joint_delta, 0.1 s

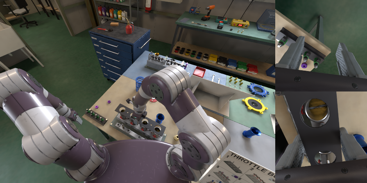R joints -35 13 37 109 1 21 154, 314 -10 929, 0 0 -100, 87 -50 0, 67. L joints 45 15 34 109 0 22 -46, 286 414 933, 0 0 -100, 1 100 0, 62. Torso joints 741. Base. Head 0 52. Camera 17 2 1610, 61 0 -79, 0 -100 0

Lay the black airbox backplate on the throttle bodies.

R505511505495508495487490 L500490498502500510501500 T494 B500500500 E501500
